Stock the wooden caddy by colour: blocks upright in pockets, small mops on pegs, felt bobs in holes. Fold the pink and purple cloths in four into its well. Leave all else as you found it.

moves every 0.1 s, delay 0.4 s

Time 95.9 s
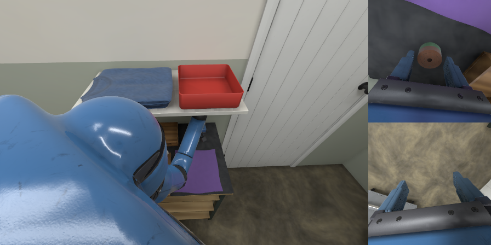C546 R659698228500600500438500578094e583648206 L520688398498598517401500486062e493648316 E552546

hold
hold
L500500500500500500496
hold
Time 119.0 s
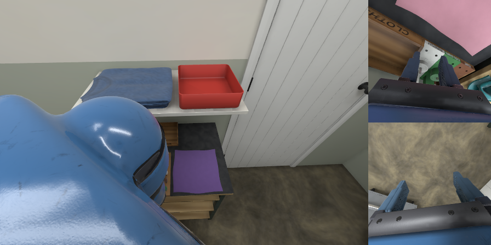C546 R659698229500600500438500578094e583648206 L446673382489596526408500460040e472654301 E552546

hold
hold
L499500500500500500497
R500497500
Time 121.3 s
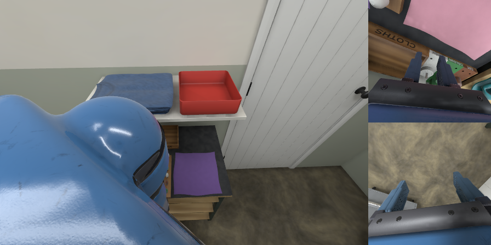C545 R654695229500600500438500579094e578645208 L448678380490595528406500467033e472653292 E552546

L509500502 B500500508
L509500503500502500500 B500500509
L510499503500502500500 B500500510
L512499503500502500500 B500500511
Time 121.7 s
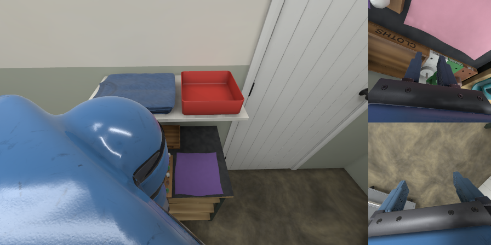C545 R654695230500600500438500579094e578645208 L451678381490595528405500468033e472653293 E552546

L513500503500503500500 B500500512
L513500503500503499500 B500500513
L514500503500503499500 B500500514
L516500503500503500500 B500500514
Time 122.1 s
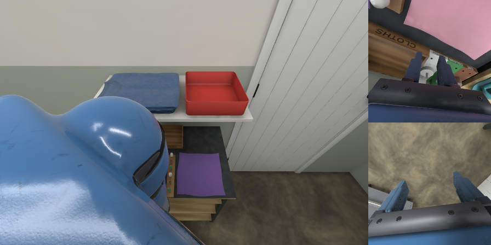C545 R654695230500600500438500579094e578645208 L455678382491595528404500471033e473653293 E552546

L517500503500503500500 B500500515
L517499503500503500500 B500500516
L518499503500503500500 B500500517
L519500503500503500500 B500500517
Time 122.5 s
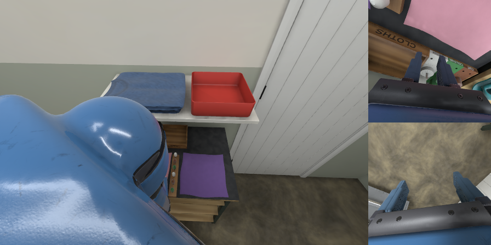C546 R658699229500600500437500578094e582648206 L463681381492596529403500474033e476656291 E552546

L520500503500504499500 B500500518
L521500503500504499500 B500500519
L521500502500504500500 B500500520
L522500502500504500500 B500500520
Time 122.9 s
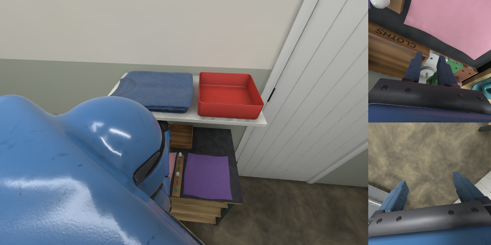C546 R658699229500600500437500578094e582648206 L471681382493596529402499478033e477656292 E552546

L523500502500504500500 B500500520
L524499501500505500500 B500500521
L524499501500505500500 B500500522
L524500501500504499500 B500500523
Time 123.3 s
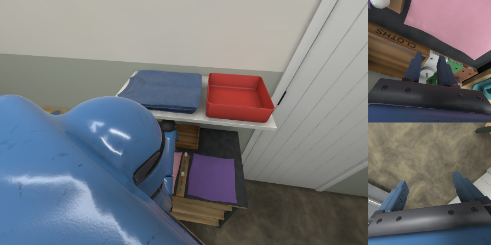C546 R656700229500600500437500578094e580650207 L480682384495596529401500486033e476657293 E552546

L525500500500504499500 B500500523
L525500500500505500500 B500500523
L525500499500505500500 B500500523
L526500499500505499500 B500500523
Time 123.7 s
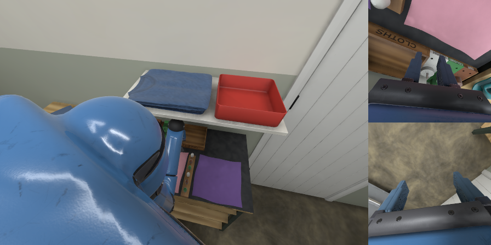C546 R660698225500600500437500578094e583648203 L493681380497596529400500492033e481655290 E552546

L527499498500505499500 B500500524
L527499498500505500500 B500500525
L527500497500505500500 B500500525
L527500497500505500500 B500500524
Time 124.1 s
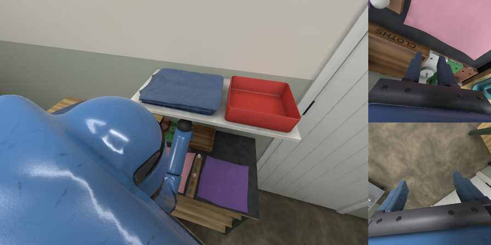C546 R657701230500600500437500578094e581651207 L500684384499596529400500498033e481658296 E552546

L527500496500505500500 B500500524
L527499496500505499500 B500500525
L527499495500505499500 B500500525
L526500494500505500500 B500500525
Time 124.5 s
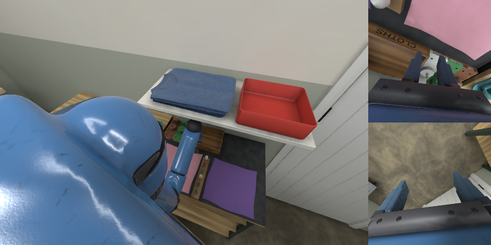C546 R658699232500600500436500577094e582649208 L513682383501596530400499505033e484655297 E552546

L526500494500505500500 B500500525
L527499494500505500500 B500500525
L527500493500505500500 B500500525
L526500492500505499500 B500500525
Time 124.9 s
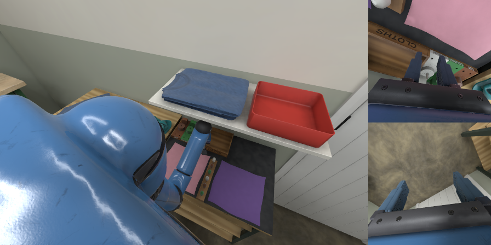C546 R658701229500600500437500578094e581650205 L526683381504595529401500513033e488656298 E552546

L525500492500505499500 B500500524
L525499492500505500500 B500500524
L525499492500505500500 B500500524
L525500491500505500500 B500500524
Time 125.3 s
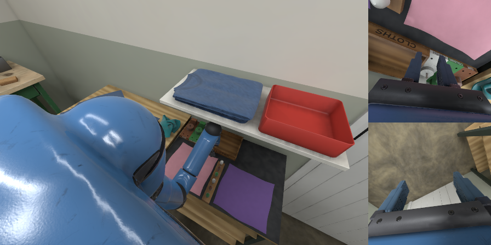C546 R656701227500600500437500578094e579650204 L536683377506595529402499521033e489656299 E552546

L524500491500505499500 B500500523
L523499491500505499500 B500500522
L522500490500505500500 B500500522
L522500490500504500500 B500500522
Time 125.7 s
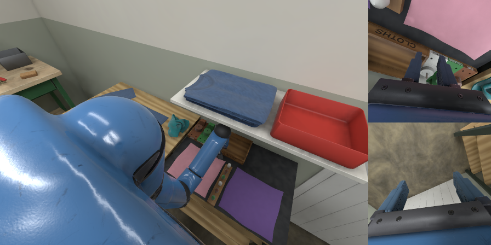C546 R656701227500600500438500578094e579650204 L547683373508595529404499528033e493655300 E552546

L521499490500504500500 B500500522
L521499490499504500500 B500500521
L520500490499504500500 B500500520
L519500490500504500500 B500500519
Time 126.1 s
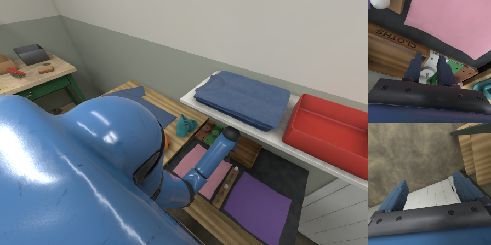C546 R656696226500600500438500578094e580646204 L558679369510595528407500536033e498649300 E552546

L518499490500504499500 B500500519
L517500490500504499500 B500500519
L517500490500504500500 B500500518
L516499491500503500500 B500500517
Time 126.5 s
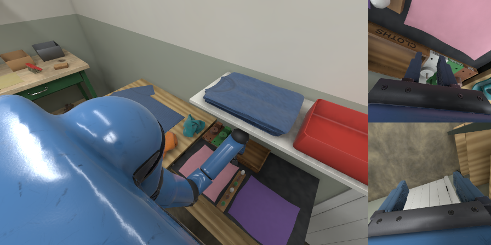C545 R657696228500600500438500578094e581646205 L568679366512596527409500541033e503648301 E552546

L515499491500503500500 B500500516
L514500491500503500500 B500500515
L513500491500503500500 B500500514
L512499491500503500500 B500500514
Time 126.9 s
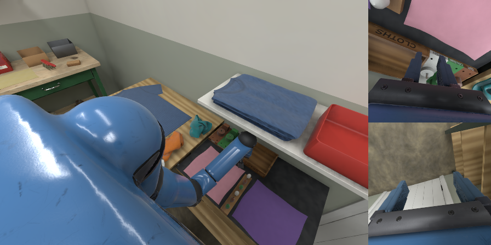C545 R657696228500600500438500578094e581646205 L576679361514596526411500547033e506647301 E552546

L512499492500503500500 B500500513
L511500493500502499500 B500500512
L510500493500502499500 B500500511
L509500493500502500500 B500500510
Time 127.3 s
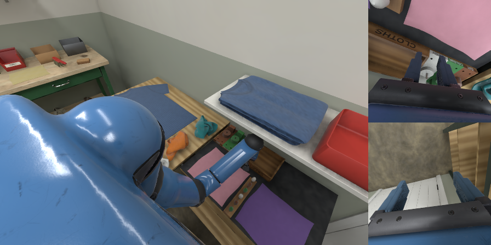C546 R656700227500600500438500578094e579649205 L581682357515596526414500551033e508649300 E552546

L508499494500502500500 B500500509
L507499495500502500500 B500500509
L506500495500502500500 B500500508
L506500495 B500500506
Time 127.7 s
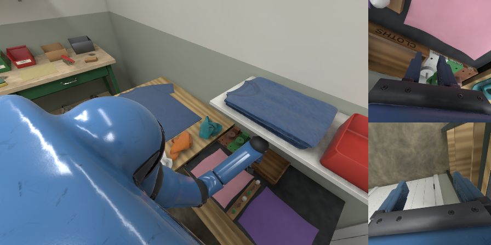C546 R656700227500600500438500579094e579649205 L586682353516595525416500554033e510649300 E552546

L505499496500501500500 B500500505
L503499497 B500500505
L502500498 B500500504
L502500499
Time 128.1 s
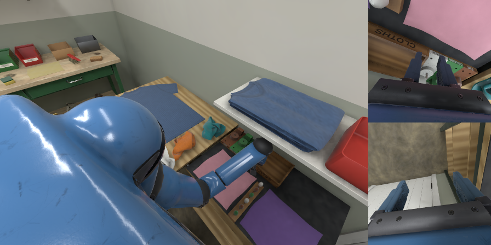C546 R653703226500600500438500578094e577653205 L587686351517595525417500556033e509652299 E552546

L501500499500501500500 B500500501
hold
hold
hold
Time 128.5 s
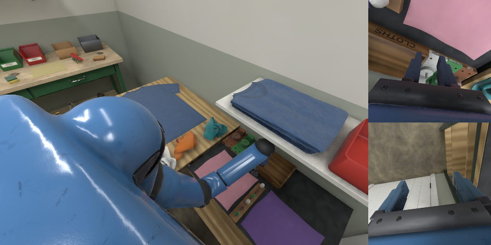C546 R653703226500600500438500579094e577653205 L588686350517595525418500557033e510651299 E552546

E489502
E464507
E430513
E399518
E379521
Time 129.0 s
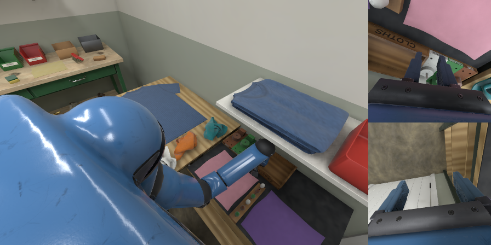C546 R653703226500600500438500579094e577653205 L589686349517595525418500557033e510651299 E551546

E373522
E383521
E409516
E445510
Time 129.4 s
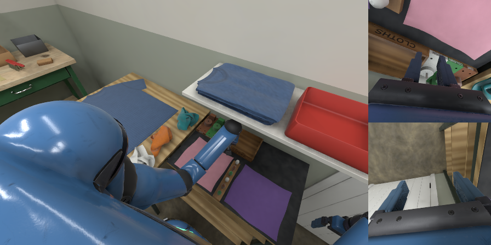C548 R654701267500600500421500561094e585650227 L561683370510595528406500535033e497648302 E534549

hold
hold
hold
hold
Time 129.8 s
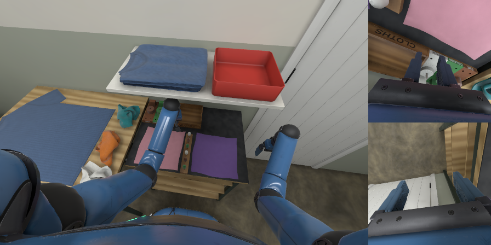C553 R613695336500600500401500515094e571645268 L481678382496595530401500486033e458643292 E505554

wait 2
L504499495499499500500
L509499490498498499500
L514498485497497499500
L518498481497496499500
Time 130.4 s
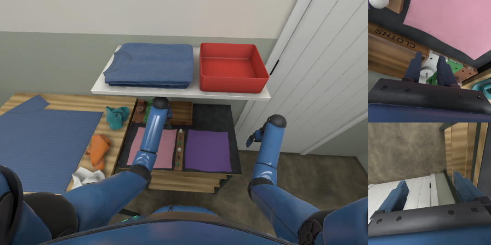C554 R604694350500600500400500504094e571644278 L468677381492595529403500475033e456642289 E503554

L522497478496496499500
L524497476495496498500
L525498475496496498500
L525500476497497499500
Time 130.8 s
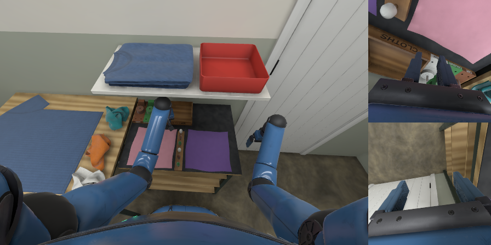C554 R604694350500600500400500504094e571644278 L472676377492596526404500472033e458642287 E503554

L524500479
L521500482
L516501486
L512501490
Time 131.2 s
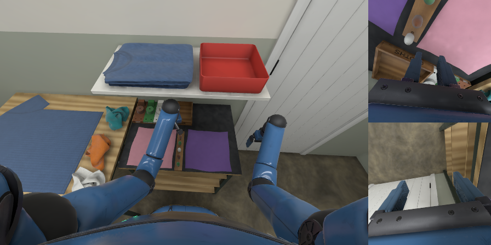C554 R604694350500600500400500504094e571644278 L483675367493598520406500466033e461643284 E503554

L507500495
hold
hold
hold
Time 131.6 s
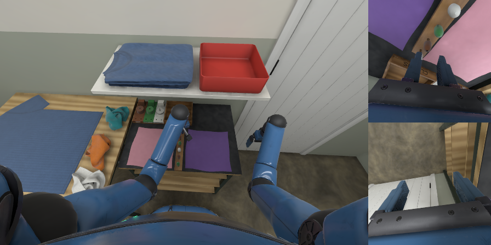C554 R604694350500600500400500504094e571644278 L492675359493598519406500465033e463645280 E503554

L500502500
L500505500
L500508500
L500510500500500500497
L500512500
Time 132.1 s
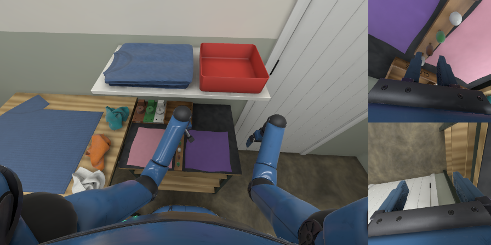C554 R604694350500600500400500504094e571644278 L493676358493598519406500465033e464645279 E503554

L501513500
L501513500
L500511500
L500509500
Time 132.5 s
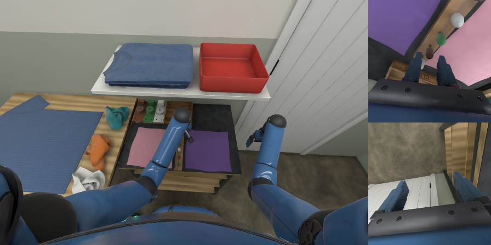C554 R604694350500600500400500504094e571644278 L493679358493598518406500465033e463645279 E503554

L500506500
hold
hold
L500500500
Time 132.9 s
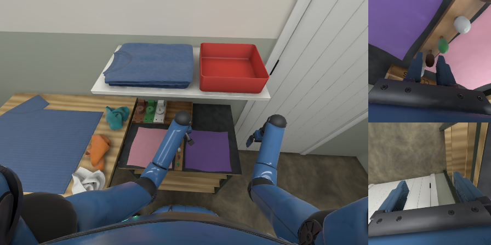C554 R604694350500600500400500504094e571644278 L494685358493598518406500465030e463646278 E503554

hold
L500500500500500500496
hold
L500499500500500500496
L500499500500500500496
hold
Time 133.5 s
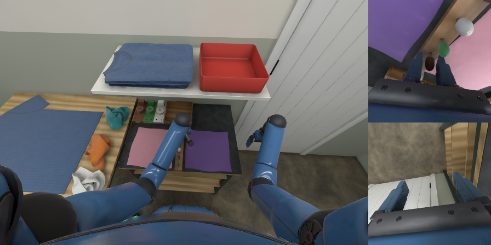C554 R604694350500600500400500504094e571644278 L494686358493598519406500465030e462646277 E503554

hold
hold
hold
L500500500500500500496
hold
